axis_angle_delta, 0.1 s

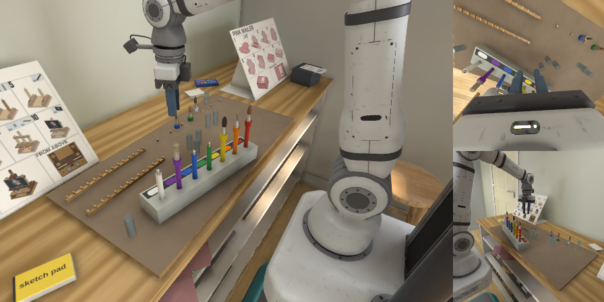R 514 44 190, -1 0 -100, 46 -89 -1, 24. Base. Camera 111 499 502, 38 -71 -59, -86 -50 5

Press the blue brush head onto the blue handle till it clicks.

position: 3.5 -4.3 -2.0; rotation: -0.21 -0.21 0.96 1.5
base: 0.0 0.0 0.0
